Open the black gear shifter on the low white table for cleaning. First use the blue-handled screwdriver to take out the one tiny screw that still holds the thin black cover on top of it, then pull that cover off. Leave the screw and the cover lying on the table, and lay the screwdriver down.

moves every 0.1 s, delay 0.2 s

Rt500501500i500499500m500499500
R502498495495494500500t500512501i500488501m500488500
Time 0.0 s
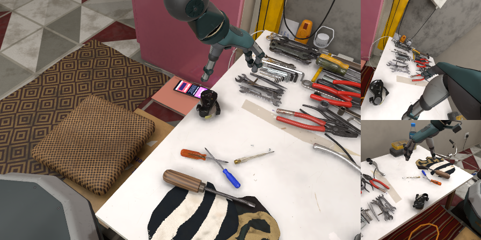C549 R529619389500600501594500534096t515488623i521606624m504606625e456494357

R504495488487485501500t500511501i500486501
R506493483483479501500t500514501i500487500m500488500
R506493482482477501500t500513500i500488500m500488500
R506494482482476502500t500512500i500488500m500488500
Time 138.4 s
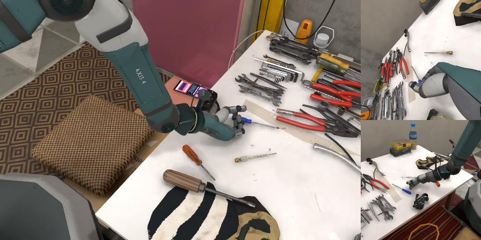C549 R539660394559517579555563445000t538547620i518559607m505548620e460553358

R503475499478488501500
R506476499471482501500
R508487501468478501500
R510492503467475501500
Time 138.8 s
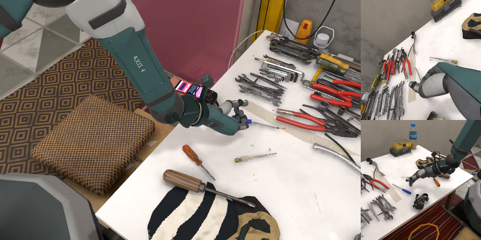C549 R540654394550534580561552440000t538547620i518559607m505548620e458547357

R511493504468473502500
R511493504469472502500
R511494505471471502500
R510495506472469502500
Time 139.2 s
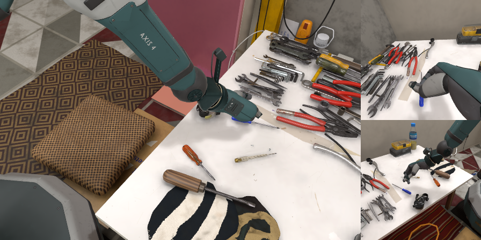C549 R543653394521570568581526448000t538547620i518559607m505548620e456541355

R508497507473468502500
R507498507475467502500
R506500507477466502500
R505503508478465502500
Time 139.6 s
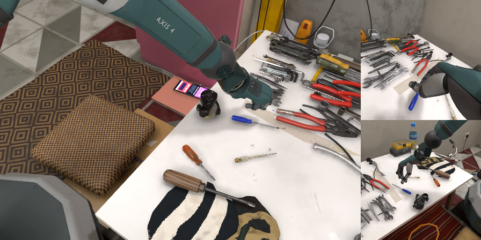C549 R546652395494592538597514481000t538547620i518559607m505548620e457542355

R504505509479464503500
R503507509480464503500
R501509508482464502500
R500511508483463502500
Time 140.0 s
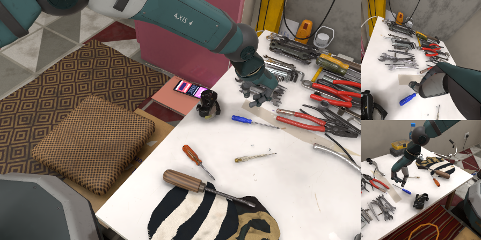C549 R547653397480598500594519527000t538547620i518559607m505548620e459551358

R499513509484462502500
R497516508485461502500
R496517507487462501500
R496517505490470501500
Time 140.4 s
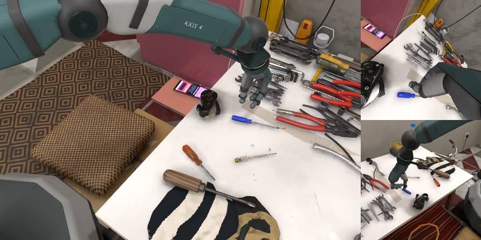C549 R547658399486593466568534566000t538547620i518559607m505548620e462565362

R497518503494479500500
R498516501497489499500
R499513499
R499507495499500501500
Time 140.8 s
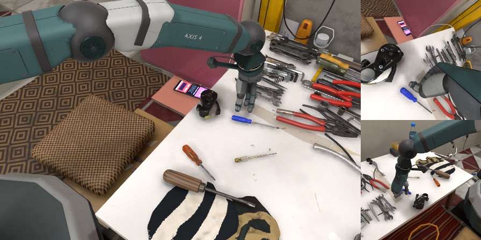C549 R547666400502588452538544582000t538547620i518559607m505548620e462577365

R497503491499501503500
R497500488498501503500
R497500487498500503500
R496501488498498504500
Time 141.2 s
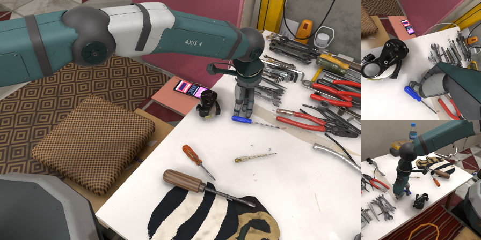C549 R546668398501587451536545581000t538547620i518559607m505548620e462580365

R496501490497496504500
R496500493497491503500
R497500496497487502500
R497500498497485501500
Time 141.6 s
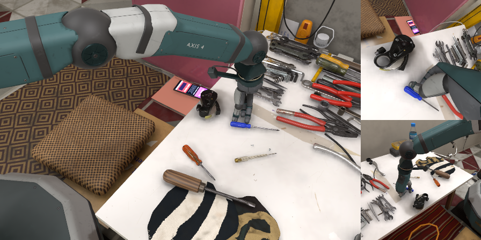C549 R544668393498585448530550581000t538547620i518559607m505548620e463579363

R497501498497485501500
R497500497497485501500
R497500497497485501500
R497500496498485500500
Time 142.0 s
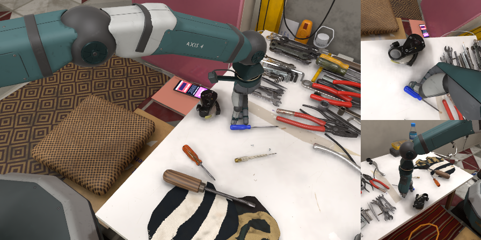C549 R543668392509583445511554583000t538547620i518559607m505548620e463579364

R497500496498485499500
R497500495498485499500
R497499496498484499500
R498499496498484499500
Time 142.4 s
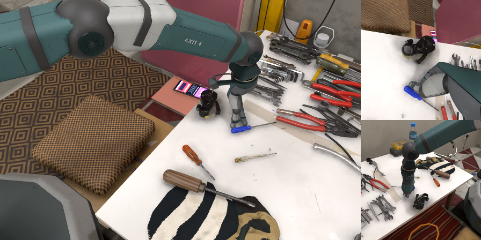C549 R543668390522581445493557582000t538547620i518559607m505548620e462574364

R498500495498485500500
R499500495498485500500
R499500495498486499500
R499500497499491499500
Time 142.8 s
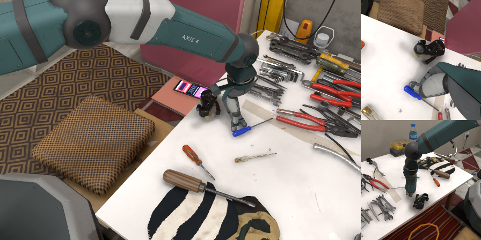C549 R542668389534579449476560576000t538547620i518559607m505548620e462569363

hold
hold
R499488501504509495500
R498476502509519489500
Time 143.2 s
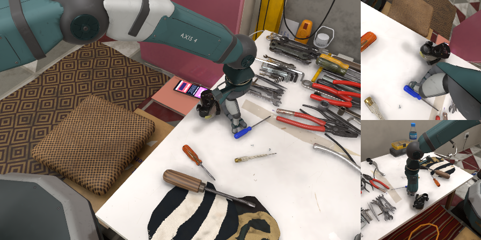C549 R542668388541578452468561573000t538547620i518559607m505548620e462567363

R499475500513525486500
R500485497516528485500
R501491495519529485500
R501493494521528486500
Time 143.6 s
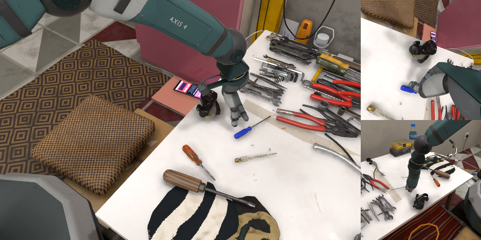C549 R542661388539578452499552585000t538547620i518559607m505548620e459553362

R501495494522527487500
R501496494524526487500
R500498495526525487500
R500500494527523488500
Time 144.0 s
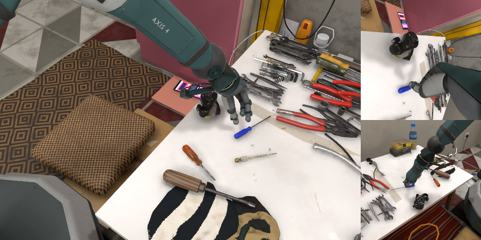C549 R542658386538584461543521588000t538547620i518559607m505548620e456543358

R500503493528522489500
R500505493530520489500
R499508494531519489500
R498510494532517489500
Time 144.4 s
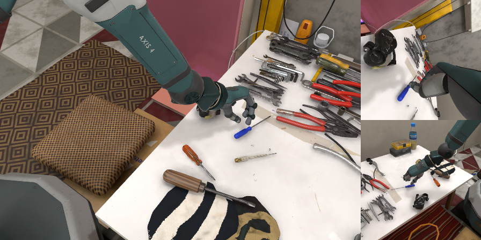C549 R542658384543589483571479568000t538547620i518559607m505548620e456541355

R498513494533515490500
R499514494532512490500
R499510496520507493500
R500505498508502497500
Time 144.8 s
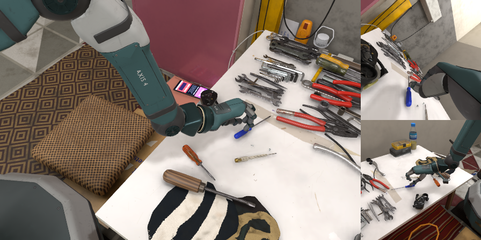C549 R542662382555583512577444531000t538547620i518559607m505548620e461550354

hold
hold
R500500500
hold
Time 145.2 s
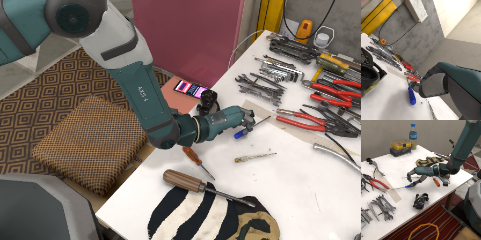C549 R542664382559578520575438520000t538547620i518559607m505548620e463557354

Rt503500499
hold
hold
Rt502500500
Rt502500500
Rt502500500
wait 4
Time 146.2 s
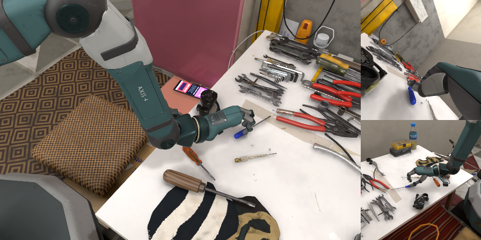C549 R542664382559578520575438521000t543547619i518559607m505548620e463557354

R500505500500500499500
R499510500501500497500
R499511499
R499509499501500498500
R500507500500500498500
R500506500500500498500
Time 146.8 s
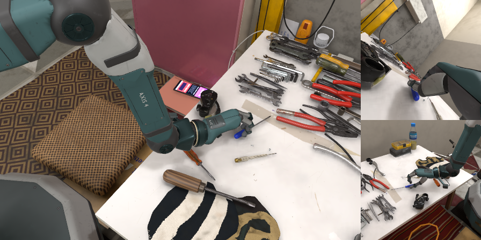C549 R542667382561576520574436520000t543547619i518559607m505548620e464561354

R499504500
hold
R500500500
Rm500500499
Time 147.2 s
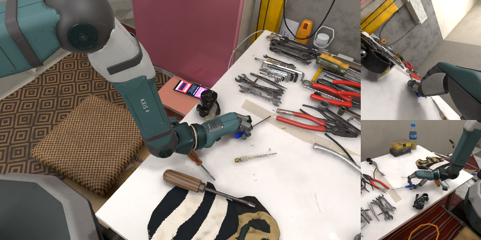C549 R542669382563575521572434520000t543547619i518559607m505548620e465564354

Rt494500501
hold
Rt494500501
Rt494500501
Rt494500501
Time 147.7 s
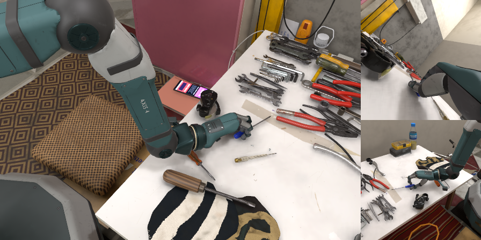C549 R542669382563575521572434520000t540547620i518559607m504548619e465564354

Rt494500501
Rt494499501m500500501
Rt494498501
Rm500499500
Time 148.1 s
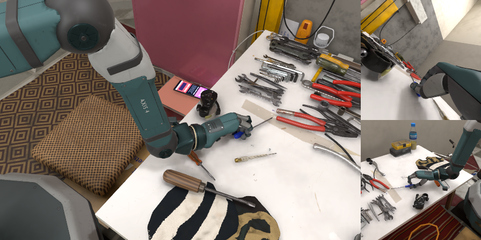C549 R542669382563575521572434520000t533547621i518559607m504548619e465564354

Rt495498501
Rm500498500
Rt496499501
Rt497500501m500499499
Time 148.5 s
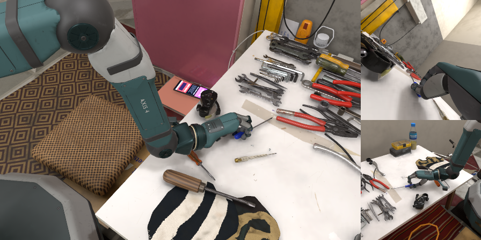C549 R542669382563575521572434520000t530547621i518559607m504548620e464564354

R500499500502501501500
R498489500511503506500
R496479500520506511500
R495478501527508514500
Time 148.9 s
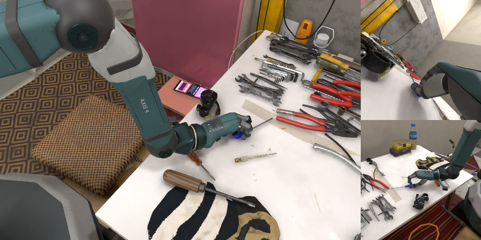C549 R542669382563575521573434519000t530547622i518559607m504548620e464564354

R496485502531509515500
R497491502533511516500
R497494502533511516500
R497497503533512516500
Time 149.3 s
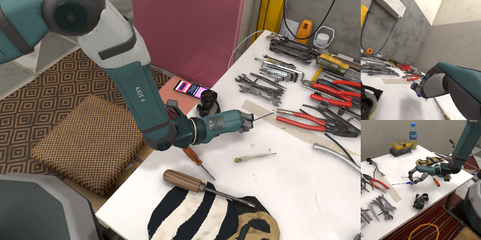C549 R539661383552574543584447489000t530547622i518560607m504548620e463555353

R497499503532512515500
R497501503532513515500
R496503503532513516500
R496503503532514516500
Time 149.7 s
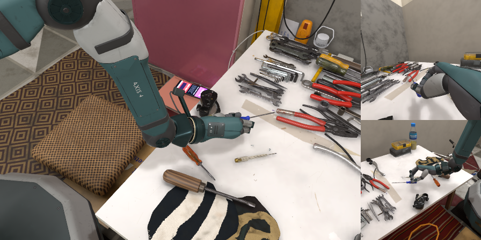C549 R538659385547558567588481456000t530547622i518560607m504548620e462553353

R495503503532514516500
R495503504532515516500
R495504505531515516500
R495504505531515516500
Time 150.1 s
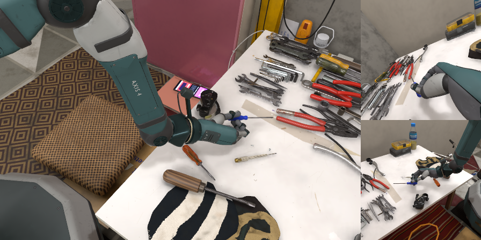C549 R536659387551534579577525441000t530547622i518560607m504548620e462553355

R496503504528515515500
R497501502518510510500
R499500501
hold
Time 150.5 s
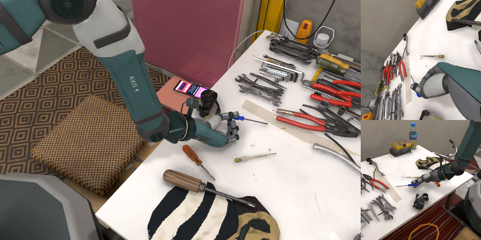C549 R535660389563511577554566447000t530547622i518560607m504548620e461554357

hold
Rt500500499m500501500
R500500500t500499499
hold
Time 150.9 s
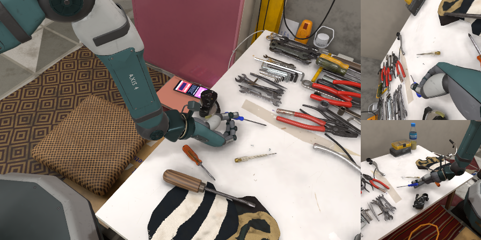C549 R535660390565508575550571449000t530547622i518560607m504548620e460553358

Rt500498500m500500501
hold
Rt500502500m500499501
Rt501503499m500499500
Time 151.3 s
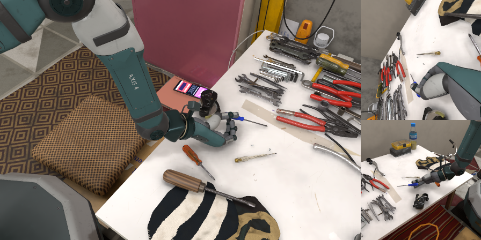C549 R535660390565509576550570449000t532546621i518560607m504548620e460553358

hold
hold
Rt501499501m501500498
Rt500498502m501500497
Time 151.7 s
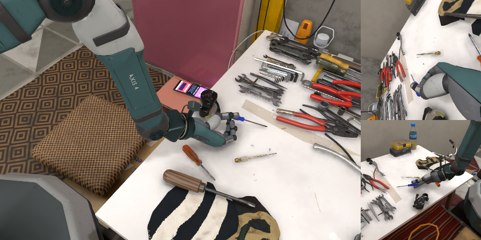C549 R535660390565509576550570449000t533548620i518560607m504548621e460553358

Rt500497502m501500497
Rt500498501m501500498
Rm501500500
Rt503501499m500500502
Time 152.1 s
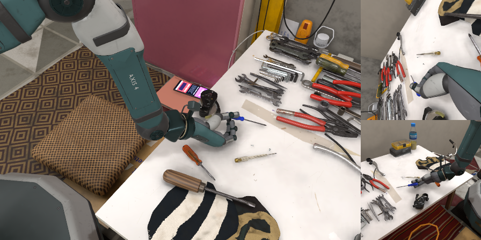C549 R535660390565509576550570449000t533546622i518560607m505548618e460553358

Rt504502499m500500503
Rt503502499
Rm500500501
hold
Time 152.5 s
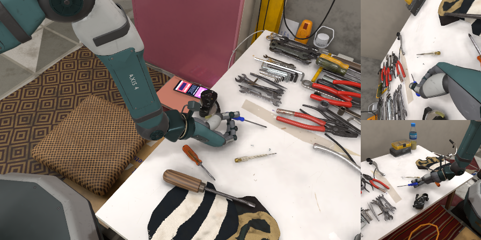C549 R535660390565509576550570449000t536546621i519559607m505548620e460553358

hold
R500500498499500500500m500500499
R500500495497500500500
R501500493496499501500
R501501493496499501500
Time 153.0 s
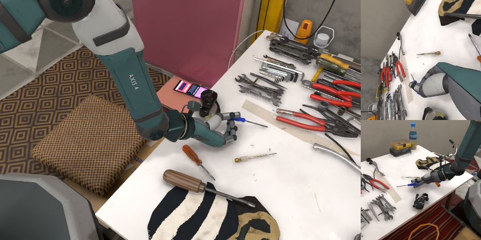C549 R535660389565509576550570449000t537547621i519559607m505548620e460553358

R501501493496499501500
R501500493496499500500
R501500493496499500500
R501501493496500501500
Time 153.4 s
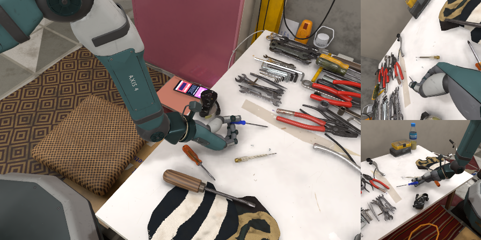C549 R535661386564514576549568445000t537547621i518559607m505548620e461552356

R501500495
R501500498499500500500
hold
hold
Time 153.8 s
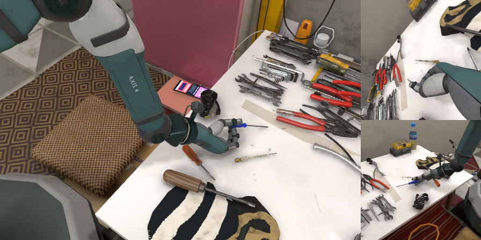C549 R535661384563518575549565443000t537547621i518559607m505548620e461551354

hold
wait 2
Rt492499501
hold
Rt492499501
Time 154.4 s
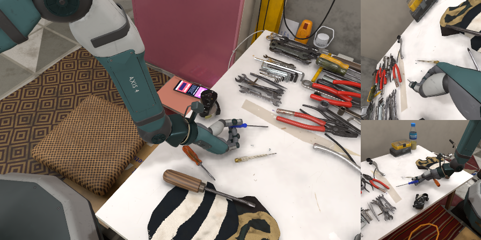C549 R535661384563518575550565442000t537547621i518559607m505548620e461551354

Rt492499500m500500501
Rt492498501
Rt491498501
Rm500499500
